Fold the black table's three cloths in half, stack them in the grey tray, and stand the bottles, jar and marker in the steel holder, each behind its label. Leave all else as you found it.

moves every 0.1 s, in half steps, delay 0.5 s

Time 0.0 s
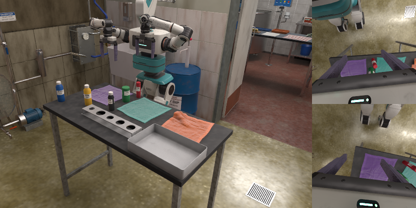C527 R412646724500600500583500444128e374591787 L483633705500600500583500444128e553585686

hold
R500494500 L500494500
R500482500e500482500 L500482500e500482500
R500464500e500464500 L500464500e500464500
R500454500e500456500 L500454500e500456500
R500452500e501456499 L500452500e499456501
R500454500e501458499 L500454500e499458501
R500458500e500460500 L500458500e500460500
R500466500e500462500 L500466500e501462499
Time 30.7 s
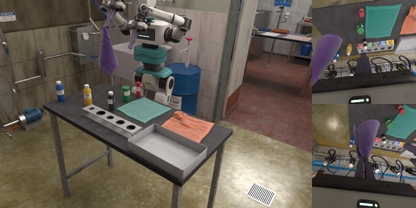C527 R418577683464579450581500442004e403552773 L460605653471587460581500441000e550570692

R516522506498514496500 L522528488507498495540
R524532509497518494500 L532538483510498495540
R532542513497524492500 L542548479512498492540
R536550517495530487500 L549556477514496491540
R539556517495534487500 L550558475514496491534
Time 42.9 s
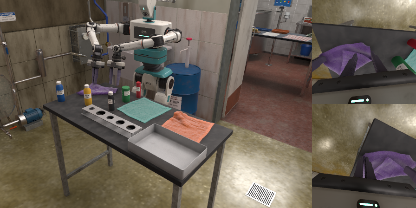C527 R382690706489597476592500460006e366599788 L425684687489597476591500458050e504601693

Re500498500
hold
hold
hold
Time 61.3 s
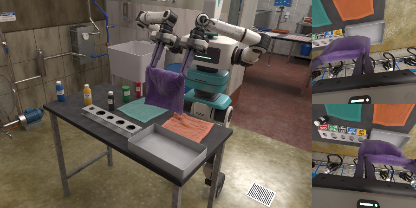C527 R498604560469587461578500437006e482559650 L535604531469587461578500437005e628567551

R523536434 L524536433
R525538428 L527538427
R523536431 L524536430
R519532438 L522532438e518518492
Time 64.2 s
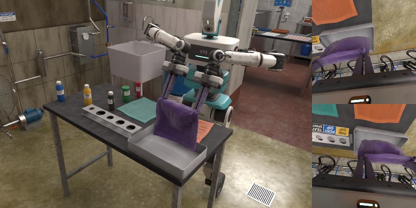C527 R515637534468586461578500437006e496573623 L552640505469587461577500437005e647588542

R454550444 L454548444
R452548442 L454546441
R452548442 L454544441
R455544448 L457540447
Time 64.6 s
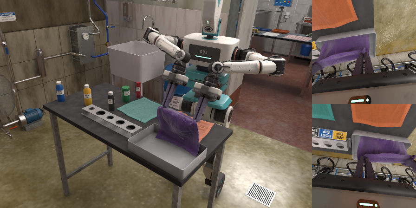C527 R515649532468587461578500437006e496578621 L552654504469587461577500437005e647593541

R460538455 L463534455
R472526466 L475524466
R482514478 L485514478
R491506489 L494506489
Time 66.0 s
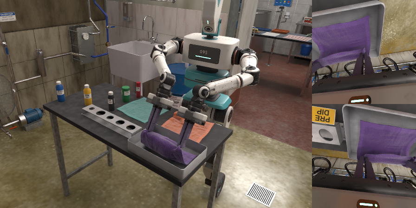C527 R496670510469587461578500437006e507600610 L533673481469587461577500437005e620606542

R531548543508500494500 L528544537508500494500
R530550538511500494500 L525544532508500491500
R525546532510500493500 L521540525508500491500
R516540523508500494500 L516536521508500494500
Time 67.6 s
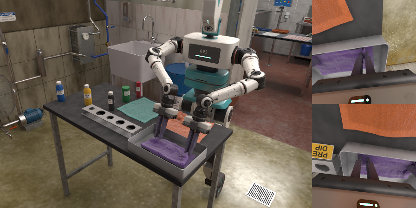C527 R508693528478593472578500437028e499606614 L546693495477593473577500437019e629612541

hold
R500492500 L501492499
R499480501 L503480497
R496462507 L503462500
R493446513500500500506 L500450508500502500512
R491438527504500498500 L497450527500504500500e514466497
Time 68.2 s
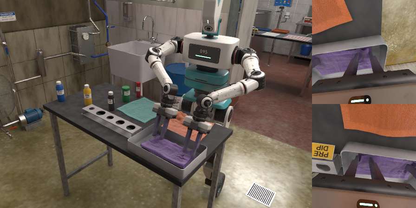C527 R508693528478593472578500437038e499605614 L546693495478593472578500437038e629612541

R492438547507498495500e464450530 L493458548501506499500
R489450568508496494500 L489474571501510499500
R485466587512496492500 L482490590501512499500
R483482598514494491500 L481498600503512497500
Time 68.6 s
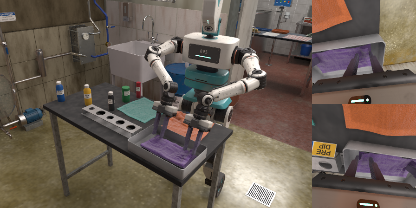C527 R507688529478593472578500437038e497603614 L546688494477593472578500437038e630610541

R483492604514494491500 L480500604503514497500
R483498607515496492500e467494535 L480500604503514497500e485488502
R484502608515496492500e455490567 L480500604503514497500
R482506608514494491500 L482504605503514497500
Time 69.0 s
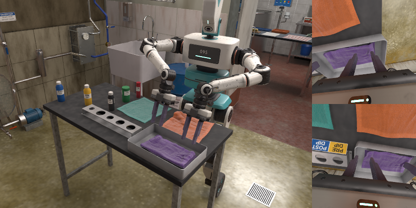C527 R505675539480595475579500438044e489592622 L545679505476594474574500433050e633604540

R480510610515494489500 L480506607503514497500
R482516608517494491500 L480508604503514497500
R483520607515494492500 L480510604501514499500
R483522607514494491500 L480512604501514499500e450500513
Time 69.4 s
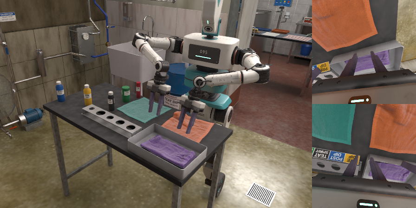C527 R502672558486598483581501441044e477588635 L541679524476594477568499427050e631602540

R483522607514496491500 L482514605503514497500
R483522607515496492500 L482514605503514497500
R484522605515494492500e488514578 L482514605504514498500
R483524604515494492500e492516580 L480512604504512498500
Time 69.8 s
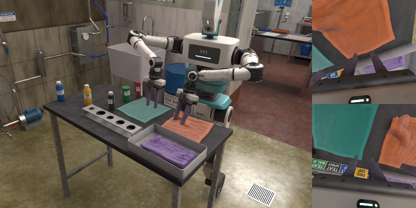C527 R498674585494600494584502446044e467589653 L536680551475595481559499419050e623602542

R483522604515494492500e496520581 L480512604501512499500
R482522605515494492500e502522583 L479514606501514499500
R483522604514496491500e509524585 L481514603503514497500
R485518593512496492500 L482510593501512499500
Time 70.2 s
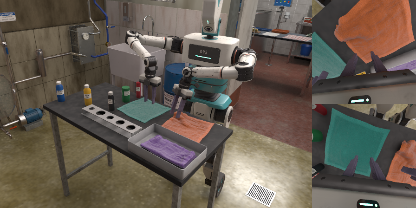C527 R494679608500600503586501449044e462592671 L532683574475596484550499413050e611603545

R488514581511496494500 L485508581501510499500
R491512557510496495500 L490508558501508499500
R494508536 L493504534503506500500
R496504516 L498502514
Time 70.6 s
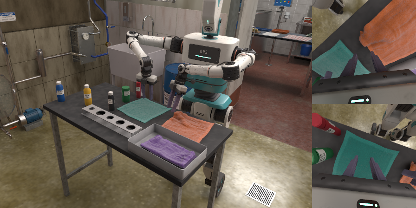C527 R491683629506599513588501453044e461597690 L528685595475596488542499409050e596606553

R499500504503500500500
hold
hold
R501508499 L500508500
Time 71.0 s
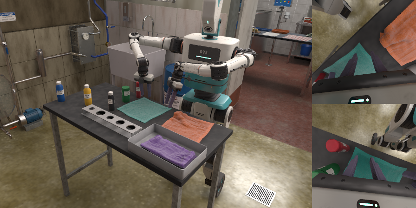C527 R488688649511597521590499456044e464602705 L524688615476597491534499406050e585609563

R504518498 L500518500
R504528498 L500528500e497504503
R504532496 L503532500e497512506
R503530497e497508489 L503528500e499514504
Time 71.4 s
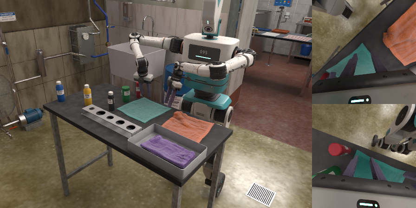C527 R487688651511597523590500456044e464602706 L524688617476597492532500405050e585609563

R501524499 L501524499
R500514500 L499516501
R499508499499498501490 L500508500500498500487
R503506497 L499504501
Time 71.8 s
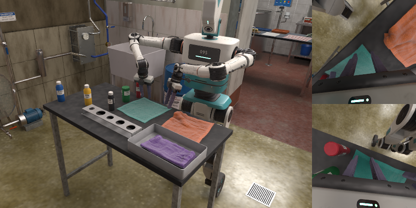C527 R488691651511597524590500456044e464603705 L524691617476597492532500405050e584610564

R504506496500500500490 L496504504499500499475
R505506494 L496504502
R507506493 L496504496499500499490
R505506494499500499490 L494504497500500500490
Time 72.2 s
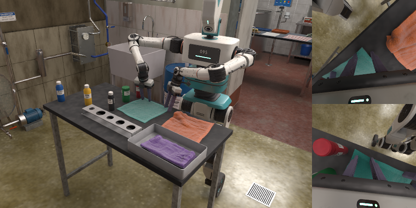C527 R489696651511596524590500456044e463604702 L524697617476597492532500405050e584613564

R507506493499500499490 L494504497497498500492
R508506491499500499490 L493504499497498500492
R510506493 L494504497
R504506496499500499490
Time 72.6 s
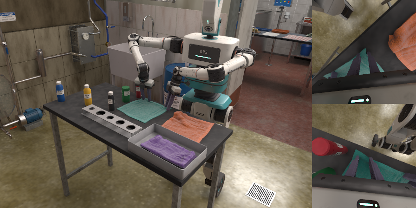C527 R489697650511597524590501457035e463604701 L524697619476597492533500405025e583613565

R504506496499500499490
R500506497500500500492
R499506499499500499492
R497506500
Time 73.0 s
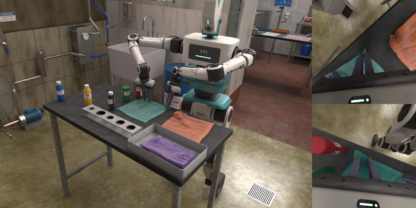C527 R490697650511596524590501457025e462604700 L523697619476597492533500406006e583613566

hold
L497504497500500500500
hold
hold
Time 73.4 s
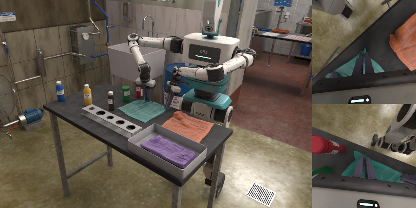C527 R491697649511597524590501457009e462604699 L523697619476597491533500406006e582613566

R497500500 L497500497
R497494500 L496494496
R497482497 L497480494
R495466493 L498464490
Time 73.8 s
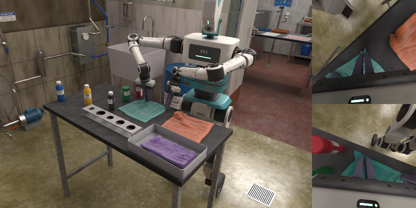C527 R491697649511597523590500457008e462604700 L523697619476597492533500406006e582613566

R494450489 L497450486
R492436485 L495438482
R491422478 L492424476
R489412474501500501500e497490492 L490412472e514448485
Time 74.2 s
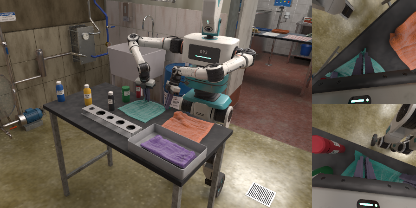C527 R491696649512597523590500457007e462604700 L522696619476597492533500406006e582613566

R487406469e498466476 L489406468
R487404467 L487402464
R487402461 L488402459
R490406458499502501500 L491404456499498501500
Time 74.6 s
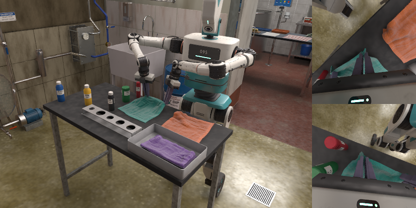C527 R490683646512597523590499457007e463602701 L521683616476597492533500406006e584608564

R495408452497502503500 L497408453499496501500
R501412446493502505500e505452456 L501412446496494502500
R505416439490502507500 L508416439497492503500
R509420435489504509500 L512418434497490503500
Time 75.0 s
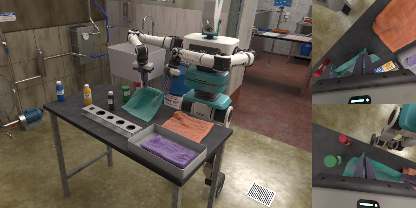C527 R487662638511597523590500457007e462595697 L518662608476597492533500406006e587597561

R514426426486506509500 L516424427496488504500
R519430420483506509500 L521430421495486506500e546464483
R522438414482506511500 L525440417495484506500e550468481
R523448410481506512500 L526448413495484506500
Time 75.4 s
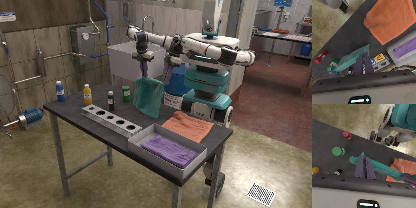C527 R486641627509598518589500455006e463586688 L518642597474596490536500407006e593588558

R525460406481506512500 L528460408496486504500
R524470403481506512500e532466439 L527468406496484504500
R526482399481506512500e534470439 L529480401495484506500
R526492396481506512500e536478435 L529490398495486506500
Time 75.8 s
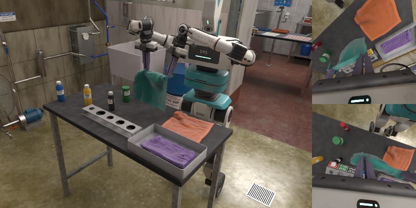C527 R490625610502600507588501452006e466576676 L522625581472595485545499411006e602580554

R527502391481506512495e537486433 L530500397495486506500
R525508390481506512500e540492433 L531506395495484506500
R527512391481506512500e543496433 L531510395495484506500
R527514391479506514500 L530510394495484506500
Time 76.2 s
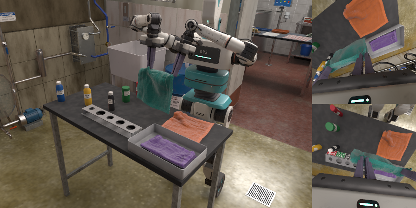C527 R495616589493600494585502447006e472567663 L528616560470593479555499417006e613578550

R527516391478506512500 L531512395496484504500
R526518396479506511500 L530514400496486504500
R522516406482506511500 L526514410493488505500
R518516419485504511500 L522512423494488503500e524506498
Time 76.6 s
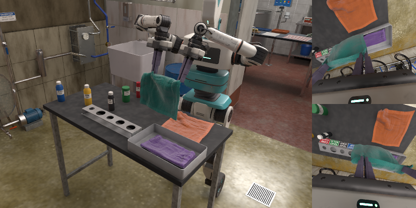C527 R502616566484597481582503443004e481564648 L534617537468591472564499423006e624581545

R513512433488504508500 L519508438497490503500e515504498
R509510449490504505500 L515504451497492503500
R506508464492502503500 L510506466497494503500
R502506477494500503500 L505504480
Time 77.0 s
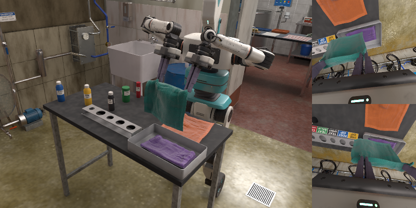C527 R507619546476592470580501440004e491564633 L540619517468589467572500430006e632585543

R498504490 L502500491
hold
hold
hold
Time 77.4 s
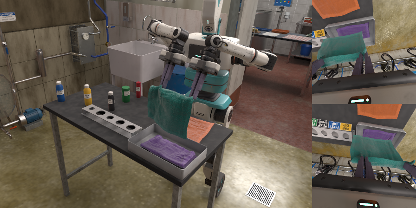C527 R512621530470588463578500437004e501567624 L545621502468587462577500436006e636587542

hold
hold
hold
hold
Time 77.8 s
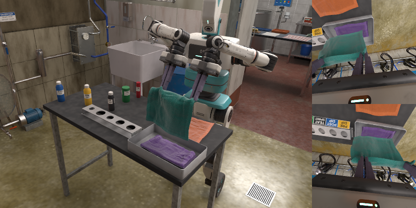C527 R512622527469587461578500437004e502568622 L545622500468587462577500436006e636588542

hold
hold
hold
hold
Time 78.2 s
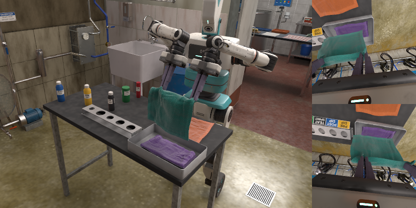C527 R512622528469587461578500437004e502568622 L545622500468587462577500436006e636588542

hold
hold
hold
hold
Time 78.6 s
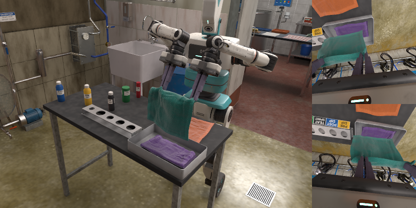C527 R512622528469587461578500437004e502568622 L545622500468587462577500436006e636588542

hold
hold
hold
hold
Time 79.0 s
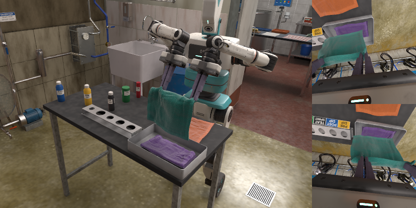C527 R512622528469587461578500437004e502568622 L545622500468587462577500436006e636588542

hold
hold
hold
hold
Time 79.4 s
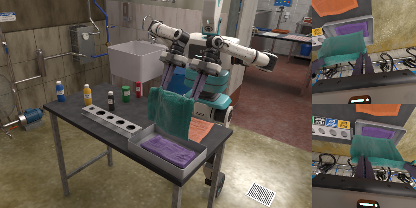C527 R512622528469587461578500437004e502568622 L545622500468587462577500436006e636588542

R503506500 L503508497
R507516498 L506516497
R511532497 L511528494
R517544497 L515538492
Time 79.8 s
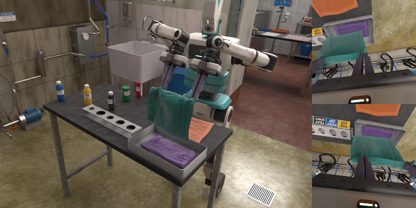C527 R512622528469587461578500437004e502568622 L545622500468587462577500436006e636588542

R521554495 L518548489
R524562495 L521556489
R521564492 L518558487
R515564487 L511560483e515524498
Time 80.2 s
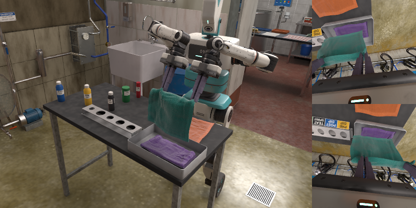C527 R513624527469587461578500437004e502568622 L546624500468587462577500437006e637588541

R502562480 L500560476e501518499
R489560471e513534480 L489558468
R474558463 L476558461
R466556455 L467558456
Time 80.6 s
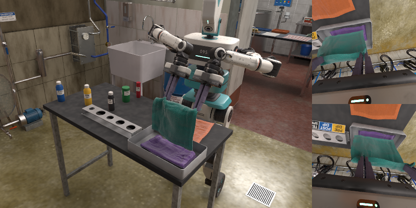C527 R517637526469587461578500437004e503573619 L550635497468587462577500436006e642594540

R460556452 L463558455
R460554452 L463556455
R464548456 L467550459
R469540463 L472542466
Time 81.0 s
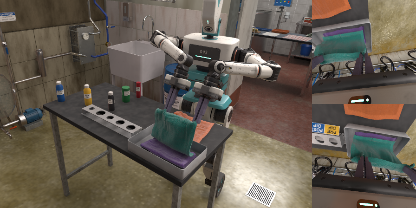C527 R517650521469587462578500437004e506580614 L549648491468587462577500436006e642599540

R478526474 L479528475
R485516484 L487516485
L495508493
R497502497
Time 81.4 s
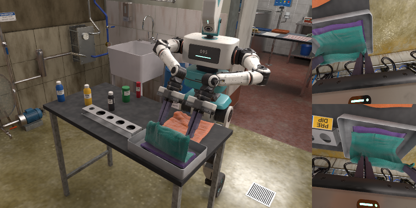C527 R510662512469587462578500437004e511592609 L542660483468587462577500436006e631605540

R499500499
hold
hold
R498504511501502499500 L499506510501500499500
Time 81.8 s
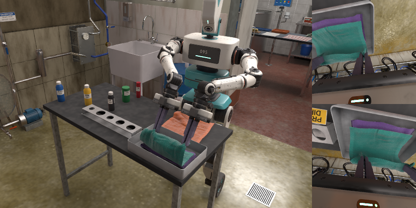C527 R505669506469587461578500437004e518601606 L537667477468587462577500436006e623609542

R494512524503502497500 L497514524503500497500
R490520540504500496500 L495526541504498496500
R491526551508500494500 L494534554505498494500
R492530556510500493500 L495536558507500493500
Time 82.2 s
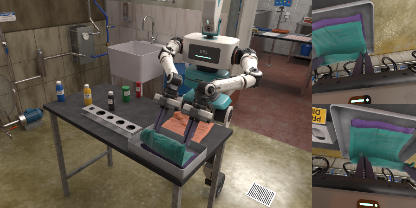C527 R504669505469587461578500437004e518601606 L537667477468587462577500436006e623609542

R495532555511500491500 L498534555510500493500
R498532550511502491500 L502532551510500493500
R503532541510502493500 L506532544508500494500e503504500
R508532524508500494500 L509534525507500495500
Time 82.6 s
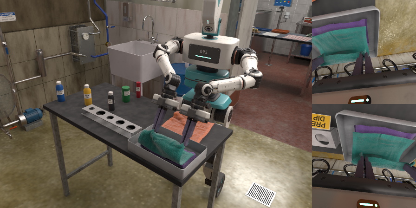C527 R503672512470588463578500437004e511599608 L536671484470588464578500437006e623610542

R510532507507500495500 L512532505506500497500
R514528491 L514528491
R516524482 L518524481501500499500
R518522478 L519520477
